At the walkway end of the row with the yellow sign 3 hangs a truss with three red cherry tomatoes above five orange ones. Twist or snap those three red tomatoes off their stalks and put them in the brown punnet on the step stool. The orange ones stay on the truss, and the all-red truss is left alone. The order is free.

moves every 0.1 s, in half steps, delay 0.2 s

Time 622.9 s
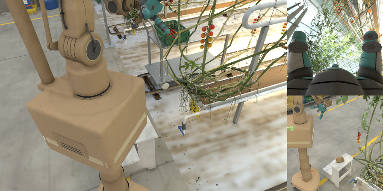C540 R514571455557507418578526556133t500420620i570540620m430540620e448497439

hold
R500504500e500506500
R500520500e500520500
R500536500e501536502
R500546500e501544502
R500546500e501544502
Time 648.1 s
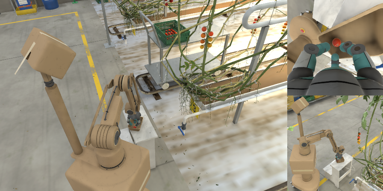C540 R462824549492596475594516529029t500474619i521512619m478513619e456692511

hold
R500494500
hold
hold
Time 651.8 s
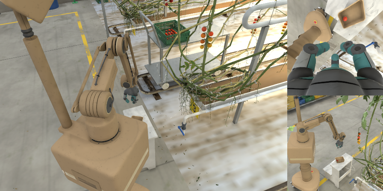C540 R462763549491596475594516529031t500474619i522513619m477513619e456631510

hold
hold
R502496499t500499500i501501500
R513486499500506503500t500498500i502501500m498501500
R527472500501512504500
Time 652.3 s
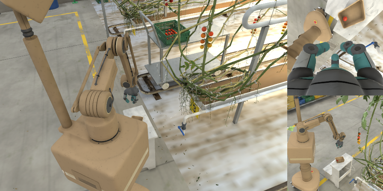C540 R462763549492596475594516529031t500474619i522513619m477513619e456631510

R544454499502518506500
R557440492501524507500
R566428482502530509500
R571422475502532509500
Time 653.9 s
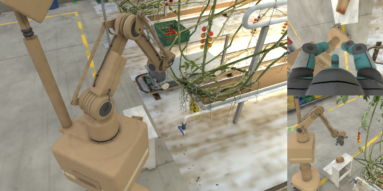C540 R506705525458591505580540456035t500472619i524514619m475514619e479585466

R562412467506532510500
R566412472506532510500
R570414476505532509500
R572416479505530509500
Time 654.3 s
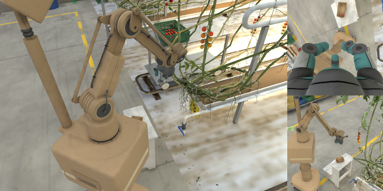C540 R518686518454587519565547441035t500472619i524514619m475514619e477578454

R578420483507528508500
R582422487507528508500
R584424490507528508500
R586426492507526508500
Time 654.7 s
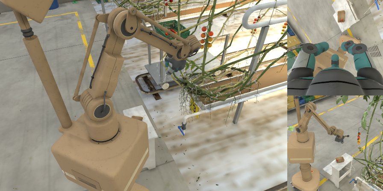C540 R533669513455583533548554431035t500472619i524514619m475514619e478576447

R588430492507526508500
R591432495505524506500
R592434496505522506500
R595436499505522506500
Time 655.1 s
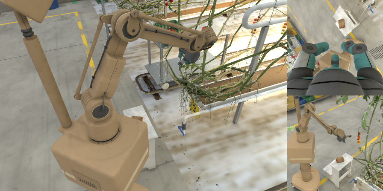C540 R551654512457579544531559425035t500472619i524514619m475514619e483578444

R595438502508522506500
R596440506507522505500
R596442512507520505500
R592444520505520506500
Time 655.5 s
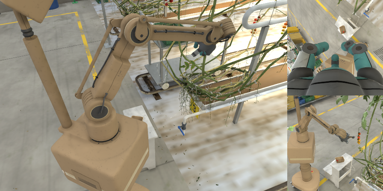C540 R570641511461575554517563424035t500472619i524514619m475514619e492584444

R584448533505518506500
R572454543507516505500
R547468554505512503500
R523480557504508502500
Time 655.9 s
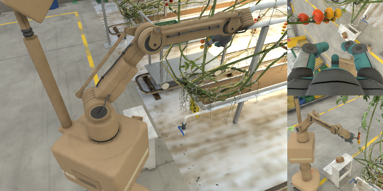C540 R588630516466572561504566425035t500472619i524514619m475514619e506598448

R504490547
R496494532
R496498520
R498500510
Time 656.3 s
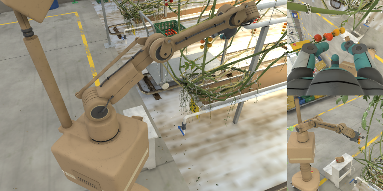C540 R593626525468570564500567426035t500472619i524514619m475514619e511607452

R498500504
hold
hold
hold
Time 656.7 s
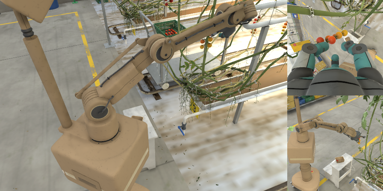C540 R592626528468570564500567426035t500472619i524514619m475514619e511607453

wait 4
R493506514
R490512528
R486516533
R485518532
R486516523
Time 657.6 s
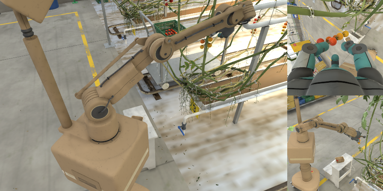C540 R591627531468570564500567426035t500472619i524514619m475514619e510607455

R488514516
R491510511
R494508508
R497504505
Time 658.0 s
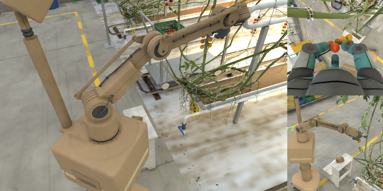C540 R588631536468570564500568426035t500472619i524514619m475514619e507604456

hold
hold
R499500498
hold
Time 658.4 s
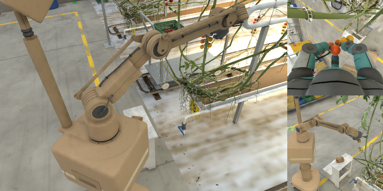C540 R588632537468570564500567426035t500472619i524514619m475514619e507604456

hold
hold
R500498500
R501498502t500501500i499499500m501499500
Rt500504500i496498500m504498500
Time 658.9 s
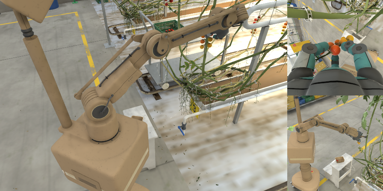C540 R588632537468570564500567426035t500472619i524514619m475514619e507604456

hold
Rt500504500i496497500m504498500
Rt500503500i498499500
Rt500502499i496498498m504498498
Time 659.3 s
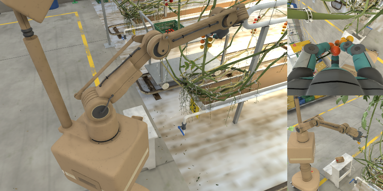C540 R588632537468570564500567426028t500475619i521512620m478512620e507604456

Rt500504498i493496496m506496496
Rt500505497i491495494m508495495
Rt500503498i493496496m506496496
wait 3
Rt500503499i494496496
R499496498
Rm506496496
Rt500503498i493496495
hold
hold
R499498498
R499502498499502498500
R499502498495504497500
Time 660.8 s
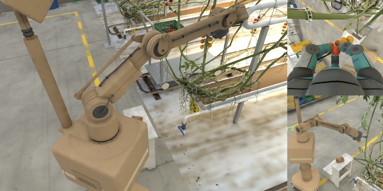C540 R588632537468570564500567426023t500479618i519511619m481511619e507604456

R499502498490506495500m507496496
R499500498486510493500
R499500498481512490500
R497500500479514489500
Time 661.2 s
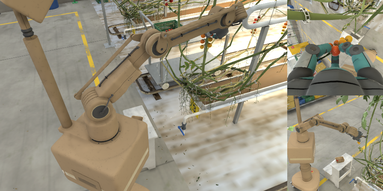C540 R588632537473574561499563422023t500478618i519511619m481511619e505602456

R500500500479514489500
R500498500484512490500
R500498500488508492500
hold
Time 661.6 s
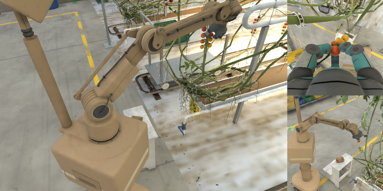C540 R588633537484584552495552415023t500478618i519511619m481511619e501598457

hold
hold
hold
hold
R498500501498500501500
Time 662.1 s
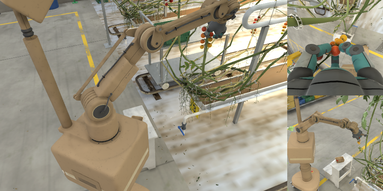C540 R588633537486585550495550414023t500478618i519511619m481511619e500597458

hold
hold
hold
hold
R502500496
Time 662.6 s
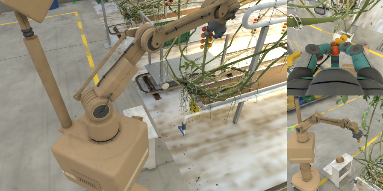C540 R588633537486586550494549413023t500478618i519511619m481511619e501598458

R505502493
R508502488
R511502482
R514504477
R519504470
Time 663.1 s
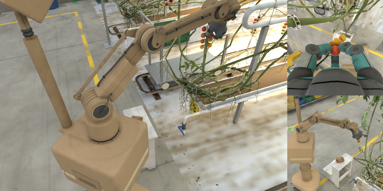C540 R589633536486586550494549413023t500478618i519511619m481511619e501598458

R524504463
R526504456
R521496445499498498500
R510490433499494496500
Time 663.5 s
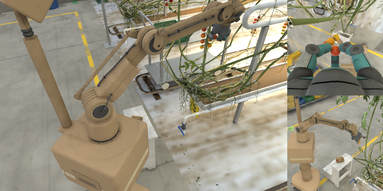C540 R593634529486586550494549413023t500478618i519511619m481511619e504599455

R474494427496482493500
R435504432494472490500
R405520458492464485500
R391532484492460485500
